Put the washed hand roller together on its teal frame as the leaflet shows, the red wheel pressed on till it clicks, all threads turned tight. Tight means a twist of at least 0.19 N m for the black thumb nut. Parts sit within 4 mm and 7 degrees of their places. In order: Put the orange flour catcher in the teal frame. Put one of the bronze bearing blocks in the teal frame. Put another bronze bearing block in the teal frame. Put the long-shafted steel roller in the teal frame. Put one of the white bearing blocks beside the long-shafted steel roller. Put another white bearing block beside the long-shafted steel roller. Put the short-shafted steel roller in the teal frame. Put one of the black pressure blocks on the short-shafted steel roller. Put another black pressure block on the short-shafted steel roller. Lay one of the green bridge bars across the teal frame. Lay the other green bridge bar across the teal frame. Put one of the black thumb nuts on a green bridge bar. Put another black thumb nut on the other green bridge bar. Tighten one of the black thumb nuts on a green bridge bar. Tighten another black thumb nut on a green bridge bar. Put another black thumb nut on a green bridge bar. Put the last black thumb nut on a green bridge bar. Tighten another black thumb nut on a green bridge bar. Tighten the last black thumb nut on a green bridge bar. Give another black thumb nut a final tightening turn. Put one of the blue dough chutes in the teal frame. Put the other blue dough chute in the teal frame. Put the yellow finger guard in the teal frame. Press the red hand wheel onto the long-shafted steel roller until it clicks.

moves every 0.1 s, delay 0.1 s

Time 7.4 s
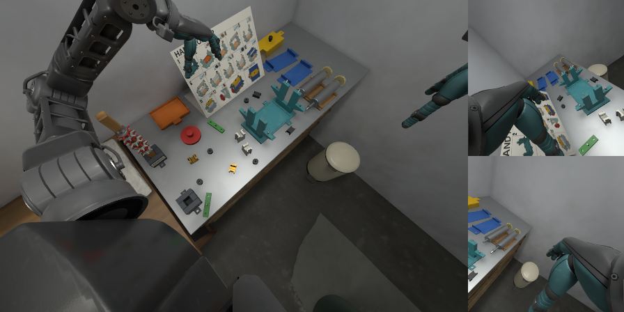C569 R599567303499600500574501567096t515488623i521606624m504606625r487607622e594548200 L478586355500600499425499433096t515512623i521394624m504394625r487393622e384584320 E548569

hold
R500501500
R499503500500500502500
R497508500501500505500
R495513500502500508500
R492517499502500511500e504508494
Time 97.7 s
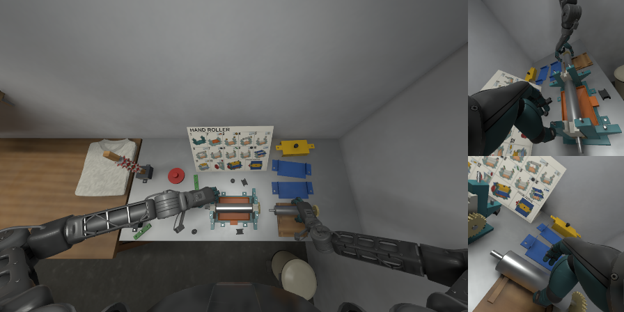C569 R579710256499600499502501600064t515508624i524586625m506587625r490540566e638594218 L469681266501600500410501456035t515478624i521428626m504428625r488428621e370602228 E500569

L432498508499498501500
L435498508
L444499506
L462501504
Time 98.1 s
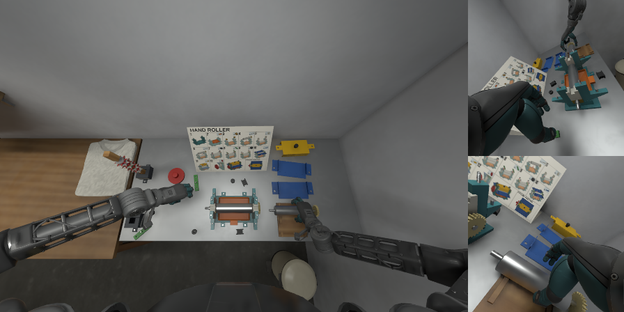C569 R579710256499600499502501600064t515508624i524586625m506587625r490540566e638594218 L442680269501600499412500453035t515478624i521428626m504428625r488428621e360582217 E500569

L480503502500500500500
L493503501
hold
hold
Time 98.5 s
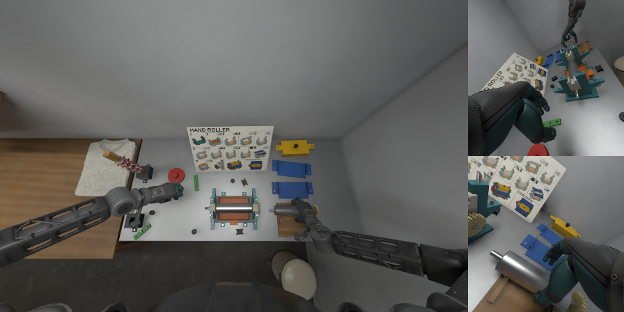C569 R579710256499600499502501600064t515508624i524586625m506587625r490540566e638594218 L434681270501600500412500452035t515478624i521428626m504428625r488428621e359576214 E500569

R502514501
R503526501
R502528501
R501520500
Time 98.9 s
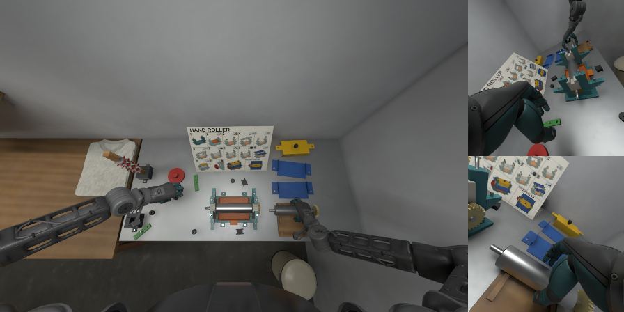C569 R580717256499600499502501600064t515508624i524586625m506587625r490540566e636597219 L434681270501600500412500453035t515478624i521428626m504428625r488428621e359576214 E500569

R501511500
R500504500
hold
hold
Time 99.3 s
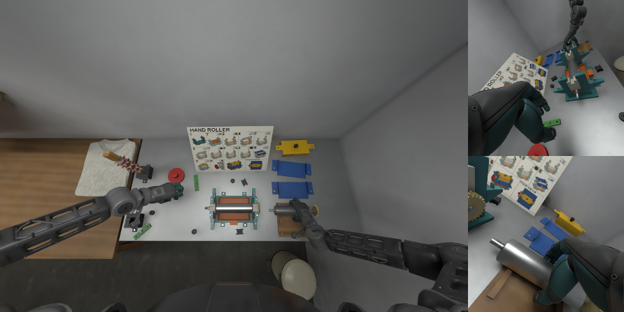C569 R580721256499600499502501600064t515508624i524586625m506587625r490540566e634601220 L434681270501600500412500453035t515478624i521428626m504428625r488428621e359576214 E500569

Rt500505500i500495500m500495500
hold
Ri500495500m500495500
Rt500504500i500495500m500495500
Rt500504500i500495500m500495500
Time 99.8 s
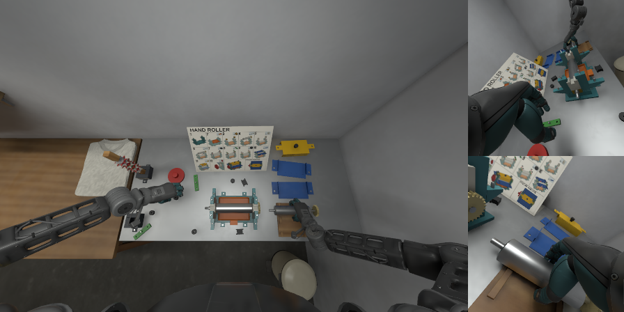C569 R580721256499600499502501600054t515512624i524581625m506581625r490540566e634601220 L434681270501600500412500453035t515478624i521428626m504428625r488428621e359576214 E500569

Rt500504500i500495500m500495500
Rt500504500i499500500m500500499
Rt500504500m500501500
Ri500497499m500497499
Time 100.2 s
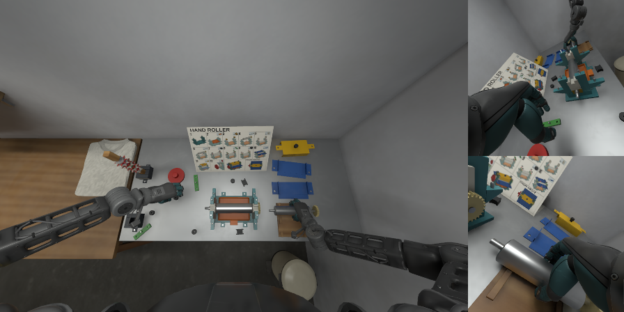C569 R580721256499600499502501600047t515516625i524578626m506579625r490540566e634601220 L434681270501600500412500453035t515478624i521428626m504428625r488428621e359576214 E500569

Rt501512498i500490499m500490498r500500498
Rt501521496i499486498m500486497r500500497
Rt502524494i499486498m499487497
R500498499t502526493i499486497m499486496r500500497
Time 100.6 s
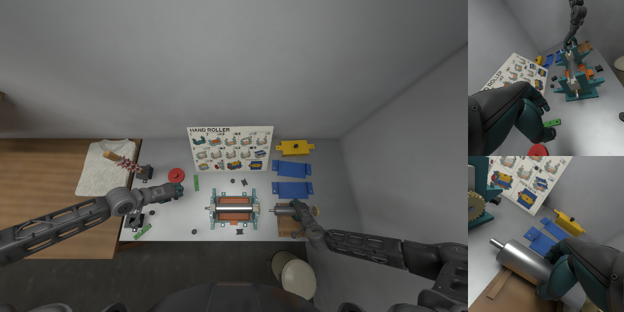C569 R580721256499600499502501600043t515518625i524576625m507576625r490540564e634601220 L434681270501600500412500453035t515478624i521428626m504428625r488428621e359576214 E500569

R500487500r500500497
R500474501
R497459505m500487497r500500497
R493447508500499500500
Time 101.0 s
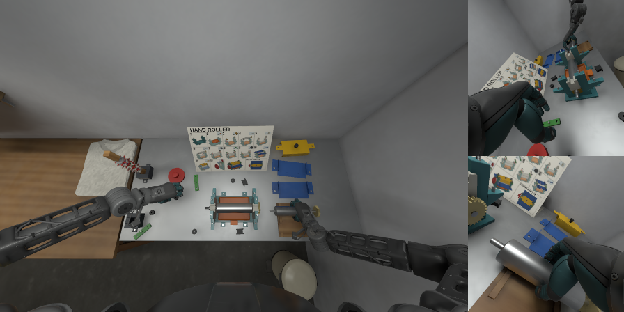C569 R580717256499600499502501600043t515518624i524575625m506576625r490540561e636598219 L434680269501600499412500453035t515478624i521428626m504428625r488428621e359576214 E500569

R483444512
R476447515r500501498
R467453518e501493508
R462457518e495504515
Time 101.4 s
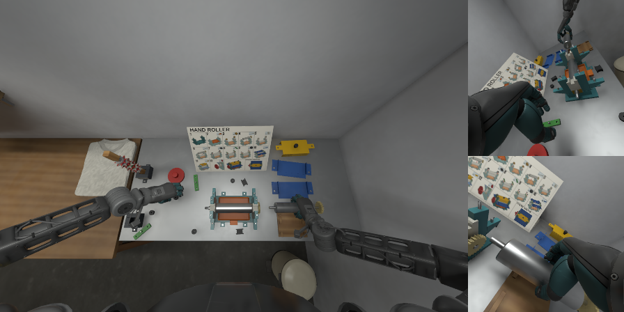C569 R574696260499600499502501600043t515518624i524575625m507576626r490541558e640588217 L434681269501600500412500453035t515478624i521428626m504428625r488428621e359576214 E500569

R457462517501499500500r500501499e490514521
R453467515e486521525
R449473512e478529531
R446478508e472534534
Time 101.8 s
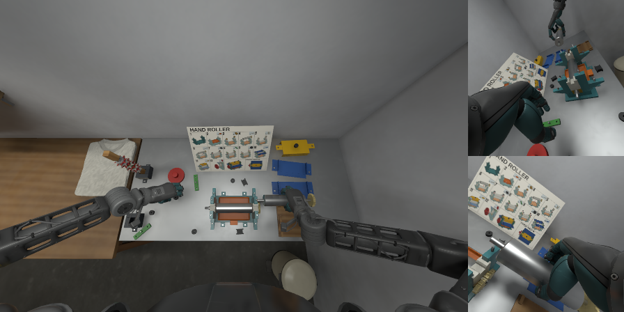C569 R556681267500600500501500600043t515518624i524575625m507576626r490542556e637593225 L434680269501600499412500453035t515478624i521428626m504428625r488428621e359576214 E500569

R444484504e465539534
R443489500e458541532
R442495495e452541528
R443500490e449539523
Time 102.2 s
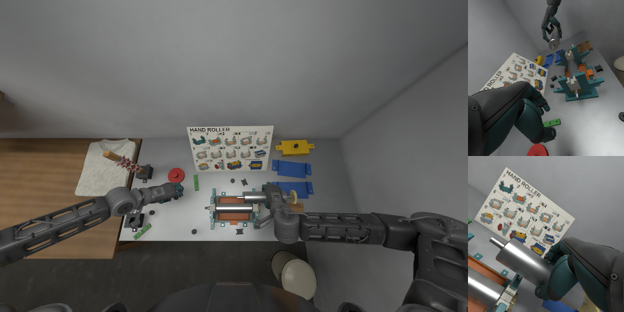C569 R533675269500600500501500600043t515518624i524575625m507576626r490542556e623609239 L434680269501600499412500453035t515478624i521428626m504428625r488428621e359576214 E500569

R445507484e447537516
R449511481e448533509
R459513482e458526502
R471514485e470518498
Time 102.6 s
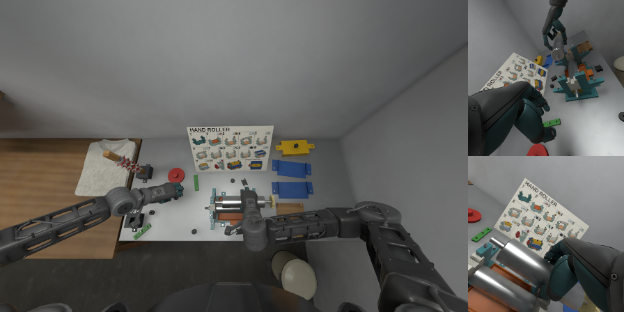C569 R508679262500600500501500600043t515518624i524575625m507576626r490542556e597627246 L434680269500600499412500453035t515478624i521428626m504428625r488428621e359576214 E500569

R486515492e484510497
R495512498e495504497
R501506501e500500498
R501500500e501499500
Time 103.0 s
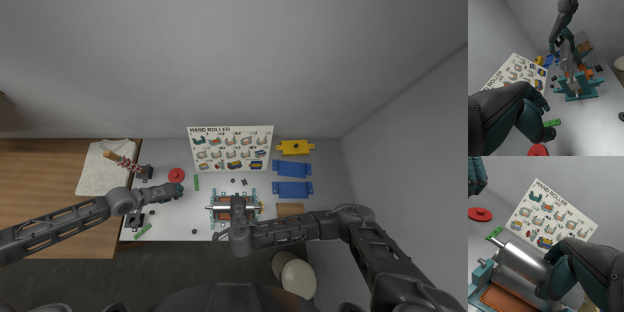C569 R502685259500600500501500600043t515518624i524575625m507576626r490542556e593630244 L434680270501600499412500453035t515478624i521428626m504428625r488428621e359576214 E500569

Re501499501
hold
hold
hold
R500504502499501498500
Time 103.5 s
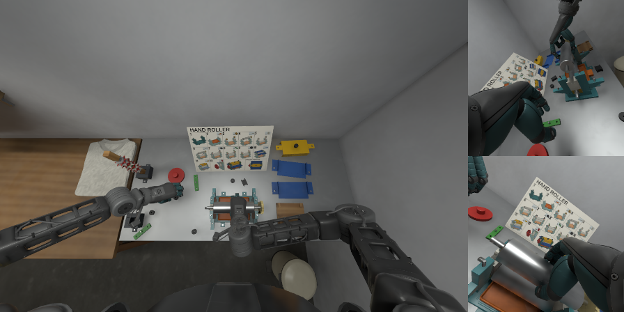C569 R502686259500600500500500600043t515518624i524575625m507576626r490542556e593630244 L434681269501600499412500453035t515478624i521428626m504428625r488428621e359576214 E500569

R501512503499501497500
R501519502499501497500
R501521500
R500518500e497502499
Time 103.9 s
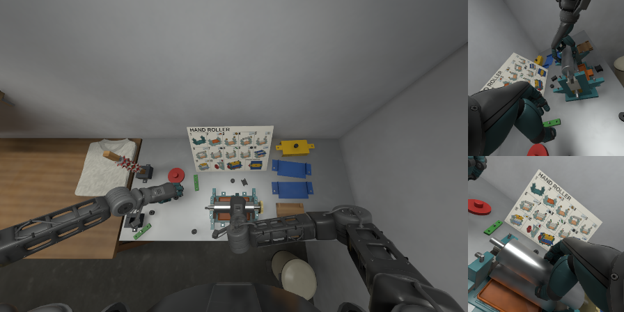C569 R503693259503600499502501600043t515518624i524575625m507576626r490542556e592631244 L434681270501600499412500453035t515478624i521428626m504428625r488428621e359576214 E500569

R499512500
R499508502
R500507500
R501504500
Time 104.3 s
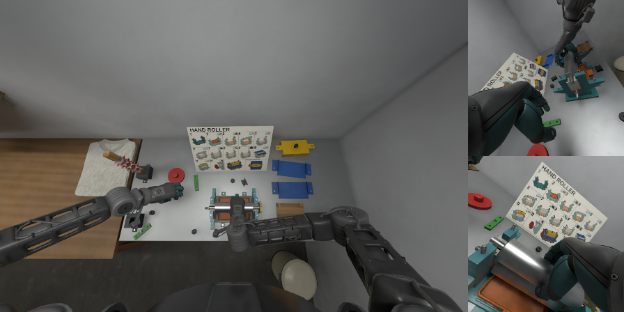C569 R503699259503600499502501600043t515518624i524575625m507576626r490542556e590632243 L434681270501600500412500453035t515478624i521428626m504428625r488428621e359576214 E500569

R500500500
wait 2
R500500500t501520496i499490499m499490497r500501499
Rt500507499i500497500m500496499r500501500
Rt500499500i500501500m500501500r500499500
Rt500497500i500503500m500503500r500499501
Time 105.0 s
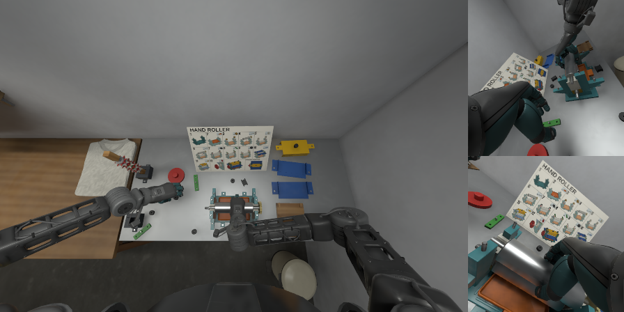C569 R503700259503600499502501600044t515517624i525576626m507576626r490543556e590632242 L434681270501600500412500453035t515478624i521428626m504428625r488428621e359576214 E500569

Rt500496500i500505500m500505500
Rt500490500i500511500m500510500r500499504
Rt500492500i499507500m500507500r500499505
Rt500496500r500498506
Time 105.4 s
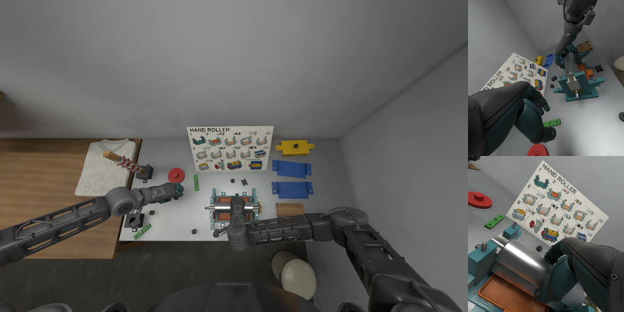C569 R503700259503600499502501600055t515512625i525582626m507582626r490542558e590632242 L434681270501600500412500453035t515478624i521428626m504428625r488428621e359576214 E500569

Rr500499505
Rt500501500r500500504
Rm500499500
hold
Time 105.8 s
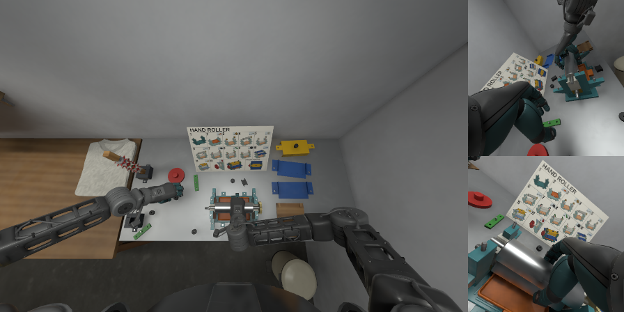C569 R503700259503600499502501600063t515508624i524586626m507586626r490540564e590632242 L434681270501600500412500453035t515478624i521428626m504428625r488428621e359576214 E500569

Rr500500501
R500498500t500506500i500494500m500494500
R501488501t500512500i500488500m500488500
R502476503500503500500i500488500m500489500
R508470509501509500500t500504500i500495500e504496504
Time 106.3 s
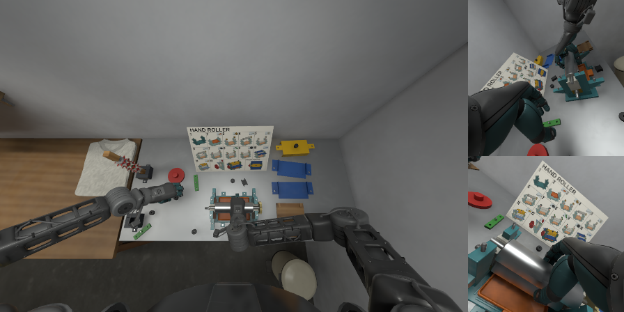C569 R503698259503600499502501600051t515513625i524580626m507579626r490540566e591632242 L434681270501600500412500453035t515478624i521428626m504428625r488428621e359576214 E500569

R513471516501516500500t500502500m500498499e503496504
R519477528501523501500t501513498i499493499m499493498r500500498e503498502
R523484537500528501500t500503500i500498500m500499500r500499500
R523496543500530500500t500507499i500495499m500497499r500500499
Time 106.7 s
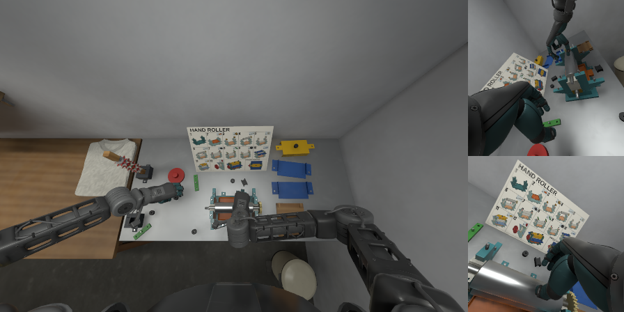C569 R509686268502600499528500596031t516524624i523571625m506570625r490540565e593631243 L434681270501600500412500453035t515478624i521428626m504428625r488428621e359576214 E500569

R519507546501531500500t499496501i501502501m500503501r500500501
R512520544501531500500i500502500e478507502
R507530540501531501500e470508503
R502538533501531501500t500498500e464510501
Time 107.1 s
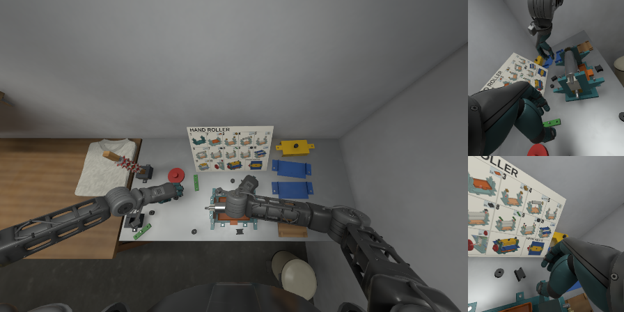C569 R516689284501600499563500578033t515523625i524571626m506572625r490540566e587633243 L434680270501600500412500453035t515478624i521428626m504428625r488428621e359576214 E500569

R500542524501529501500
R498541513501522500500
R499536506501515500500
R499526503501508500500
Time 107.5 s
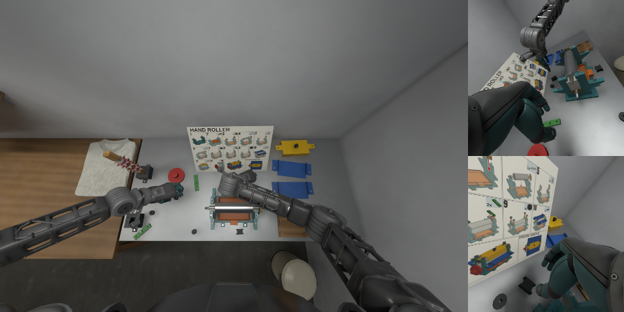C569 R516707295500600499589500545036t515521625i523572625m506572626r490540566e569637242 L434680270500600500412500453035t515478624i521428626m504428625r488428621e359576214 E500569

R500516501
R500507500
hold
hold
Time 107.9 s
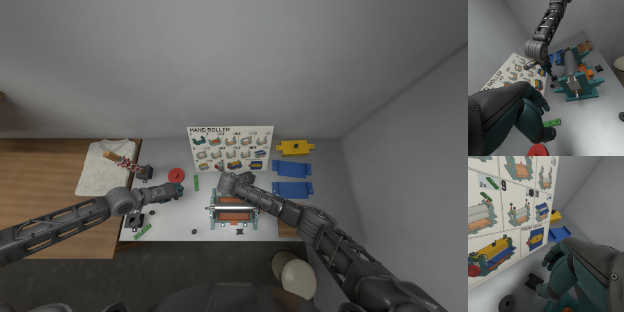C569 R516713296500600500592500540036t515521625i523572625m506572626r490540566e567638242 L434680270501600500412500453035t515478624i521428626m504428625r488428621e359576214 E500569

hold
R500514500
R500527500
R500529499
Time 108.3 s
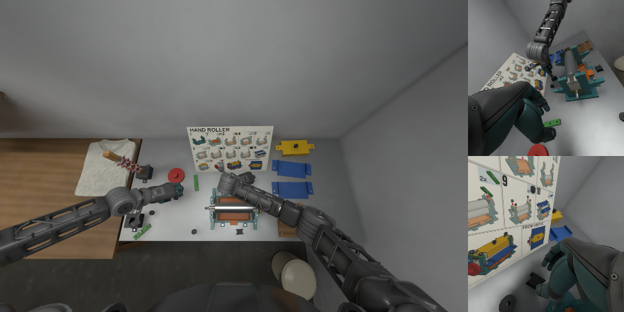C569 R516719296500600500591500541036t515521625i523572625m506572626r490540566e565638241 L434680270501600500412500453035t515478624i521428626m504428625r488428621e359576214 E500569

R500521499e490499501
R500511500
hold
R500500500
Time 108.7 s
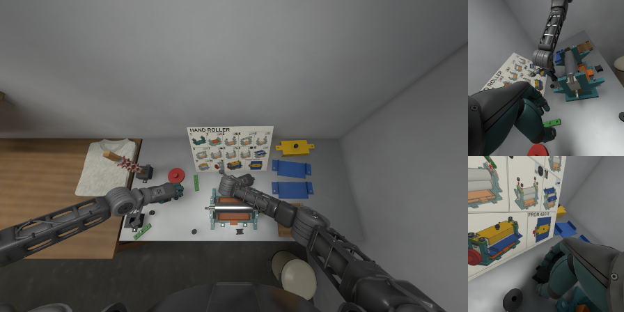C569 R516725296500600500591500541036t515521625i523572625m506572626r490540566e562638241 L434681270501600500412500453035t515478624i521428626m504428625r488428621e359576214 E500569

hold
Rt500506500i500496500m500495500
hold
Rt500506500i500496500m500494500
Rt500505500i500496500m500494500
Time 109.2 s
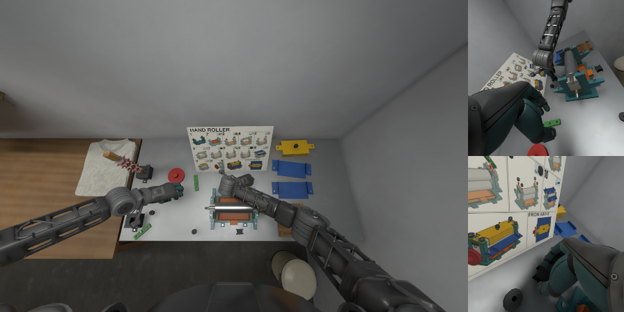C569 R516725296500600500591500541026t515527625i523568625m506567626r490540566e562638241 L434681270501600500412500453035t515478624i521428626m504428625r488428621e359576214 E500569

Rt500505500i500496500m500494500
Rt500500499i500496500m500499500
Rt500502499i501500500m500498499
Rt501508498i500498499m500496498r500500499
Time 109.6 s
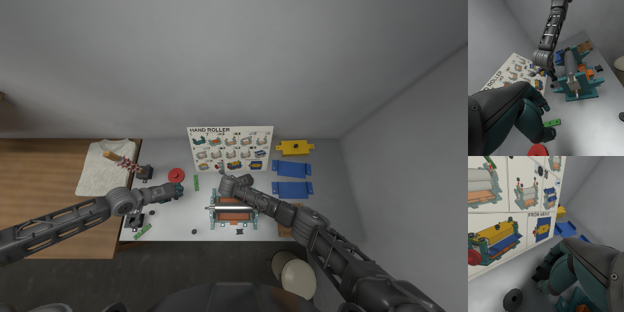C569 R516725296500600500591500541023t515527625i524565625m506565626r490540566e562638241 L434681270501600500412500453035t515478624i521428626m504428625r488428621e359576214 E500569

Rt501514497i499496499m500493498r500500497
Rt501516496i499494498m500492497
R500498500r500500497
R498489498500499500500i499493498r500500497
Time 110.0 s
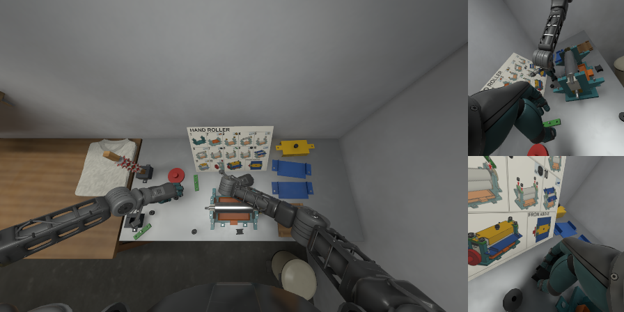C569 R516725296500600500591500541021t515529624i524565625m507564626r490540563e562638241 L434681270501600500412500453035t515478624i521428626m504428625r488428621e359576214 E500569

R495479496500497500500i499494499m499492497
R490474492500491500500r500500497
R486473488500483500500
R485474486500474500500r500501497e524497504
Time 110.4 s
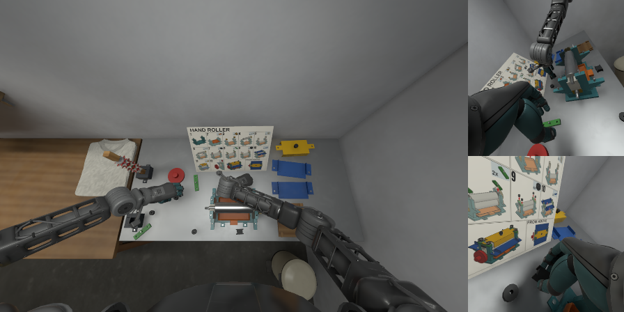C569 R512715292500600500585500552021t515529624i523565625m506564626r490540559e568638241 L434681270501600500412500453035t515478624i521428626m504428625r488428621e359576214 E500569

R485475486500468500500e527494508
R484475487500466500500e527491509
R483475486500466500500r500501498e524490509
R483476485500466500500e523488511
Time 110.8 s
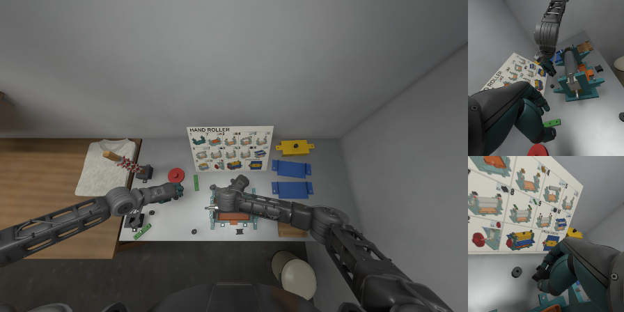C569 R505704286500600500552500586021t515529624i523565625m506564626r490542557e579635244 L434681270501600500412500453035t515478624i521428626m504428625r488428621e359576214 E500569

R484476485500466500500
R484476485500467500500
R483476485500467500500
R483476485499466500500e517482516
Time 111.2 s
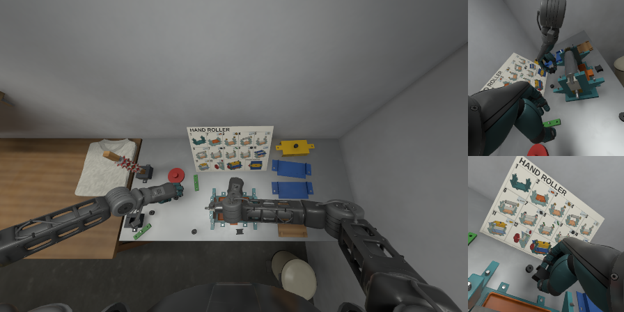C569 R499695281500600500512500599021t515529624i523565625m506564626r490542556e586631248 L434681270501600500412500453035t515478624i521428626m504428625r488428621e359576214 E500569

R483476486499466500500e516480519
R483476486500466500500e513480518
R482477484500466501500e511480517
R482478483499466501500e508478518
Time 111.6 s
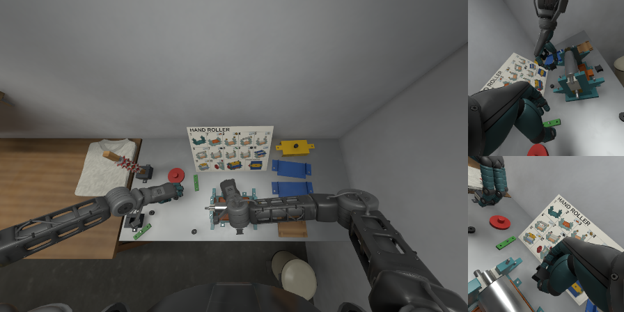C569 R492685274500600500463500593021t515529624i523565625m506564626r490542556e592623255 L434681269501600500412500453035t515478624i521428626m504428625r488428621e359576214 E500569

R483478484499466500500e505477520
R482479483500466500500e500476522
R481481482500466500500
R480484482499467500500
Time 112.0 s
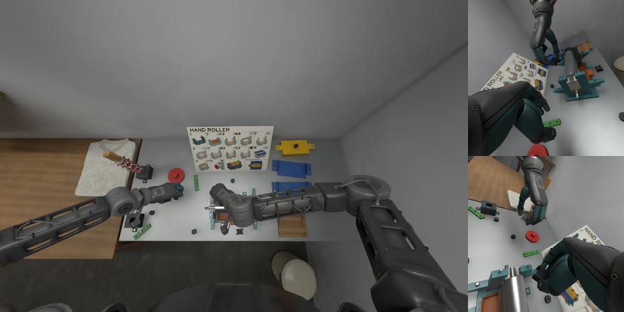C569 R485676267500600500423500564021t515529624i523565625m506564626r490542556e594614263 L434681270501600500412500453035t515478624i521428626m504428625r488428621e359576214 E500569

R479489481499467500500
R481502484499468500500
R485515487500471500500e478481519
R491526492500477500500
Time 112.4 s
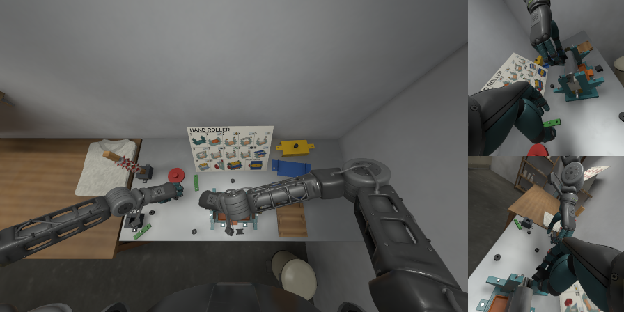C569 R477674260500600499402501522021t515529624i523565625m506564626r490542556e588604272 L434680270501600500412500453035t515478624i521428626m504428625r488428621e359576214 E500569

R495531496500483500500
R498528499499491500500
R500519500
R501510499500499500500
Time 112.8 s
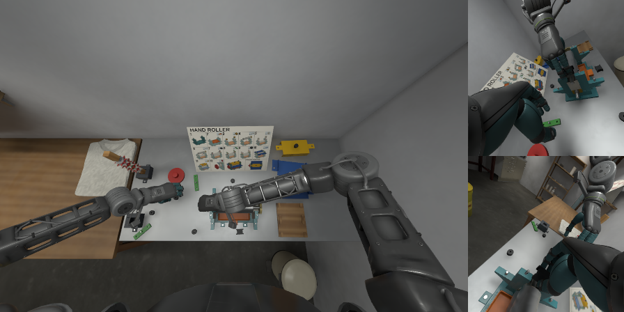C569 R475686258501600498400501501021t515529624i523565625m506564626r490542556e581602275 L434681270501600500412500453035t515478624i521428626m504428625r488428621e359576214 E500569

hold
hold
hold
R500502501499498501500
R500505502498495501500
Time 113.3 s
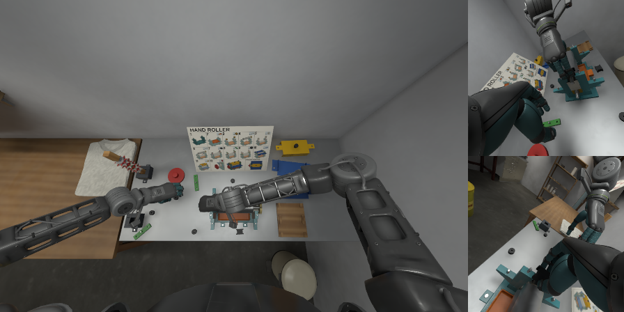C569 R475687258500600499400500500021t515529624i523565625m506564626r490542556e580602276 L434681270501600500412500453035t515478624i521428626m504428625r488428621e359576214 E500569

R500507503499495501500
R500508502499496501500
hold
R500502501
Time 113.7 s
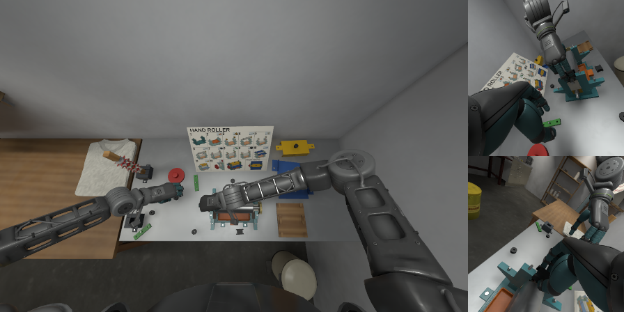C569 R475690259499600497400499494021t515529624i523565625m506564626r490542556e578600277 L434681269501600499412500453035t515478624i521428626m504428625r488428621e359576214 E500569

hold
hold
Rt500514496i499493498m500492497r500501500
Lt500502501i500497501m500499501
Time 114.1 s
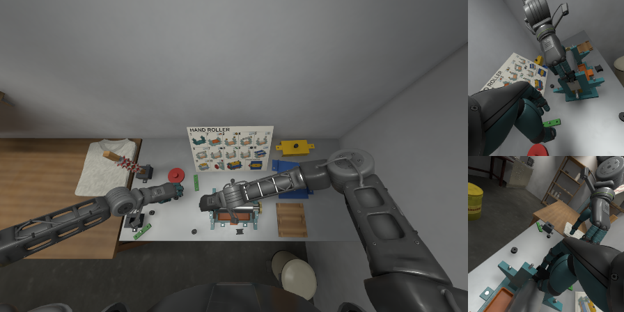C569 R475691259499600497400499494021t515529624i523565625m506564626r490542556e578600277 L434681270501600500412500453035t515478624i521428626m504428625r488428621e359576214 E500569

Lt499510502i501488502m501492502r500507497
Lt500522501i501478501m501481502r501526481
Lt500528499i502476499m502472500r502532460
Lt500524497i502479497m502474498r503521454
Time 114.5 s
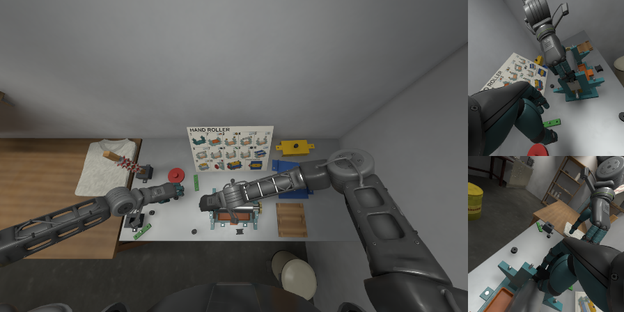C569 R475691259499600497400499494020t515529624i523565625m506564626r490543556e578600277 L434681270501600500412500453056t515489626i522415628m504419627r487439616e359576214 E500569

Lr501506467
Lr500500488
Lr500500495
Rt500513497i500494498m500493497 Lt500498501i500503501m500503500r500499497
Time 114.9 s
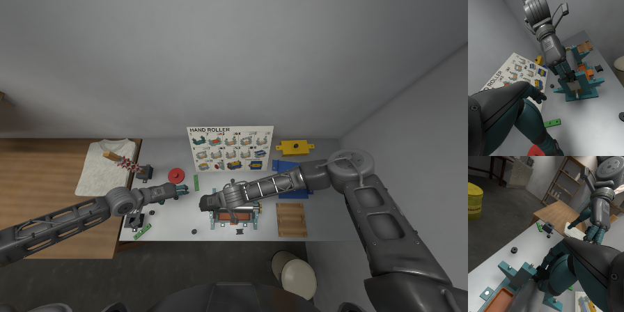C569 R475691259499600497400499494020t515529624i523565625m506564626r490543556e578600277 L434681270501600500412500453096t515512623i524395625m506394625r490460569e359576214 E500569

Rt500506499i500497499m500497499 Lt500489501i500514501m500512500r500499497
Rt500499500i500501500m500501500 Lt500489501m500512500
Rt500498500i499503500m500503500 Lt500487501i500510500m500512500
Rt500496500i499505500m500504500 Li500509499m500512500
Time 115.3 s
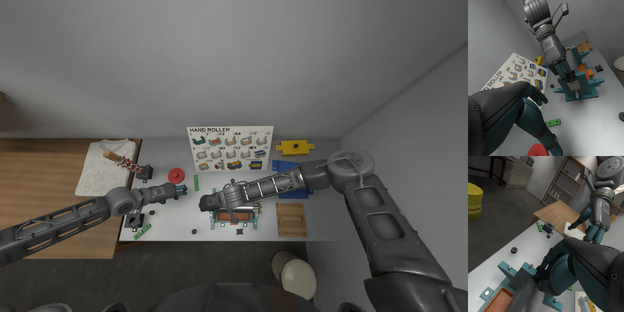C569 R475691259499600497400499494022t515528625i524566625m506565626r490543556e578600277 L434681270501600500412500453084t515505624i524407626m506404625r490460566e359576214 E500569

Rt500494500i500506500m500506500r500499503 Li500510500m500512500
Rt500494500i501503501m500504500r500498506 Lt500497498i500511500m500512500
Rt500495499i501500500r500497507 Lt500492499i500512500m500512500
Rt500497500r500499506 Lt500490500i500505500m500505500
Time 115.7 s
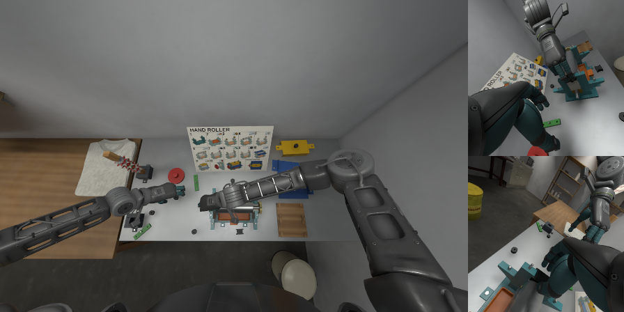C569 R475691259499600497400499494034t515523624i524572626m506571626r490541560e578600277 L434681270501600500412500453059t515494625i524421626m506420625r490460566e359576214 E500569

Rt500499500r500500504 Lt500489500i500505500m500505500
Rt500501500m500500499 Lt500494500i500501500m500501500
Rr500500502 Li500505499m500504499r500500499
Rt500502500 Lt500496500i500501500m500502500r500501500
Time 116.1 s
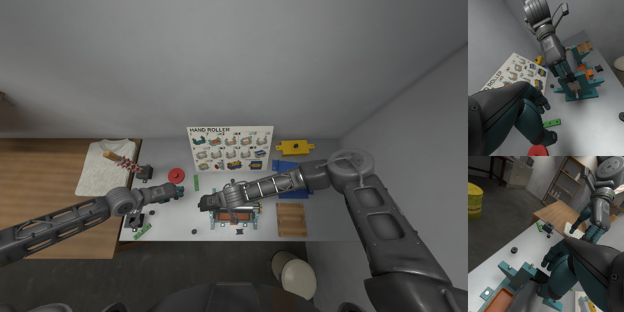C569 R475691259499600497400499494035t515521624i524570625m506571626r490541565e578600277 L434681270501600500412500453042t515484625i524426626m506426625r490460566e359576214 E500569

Lt500499500m500499500
Lt501494499i500502500m500502500r500500499
Lt500499500i500501500m500501500r500499500
Lt500494499i500503499m500503499r500499499
Lt500500501i500499500m500499500r500500501
Li500498500
R500499499
hold
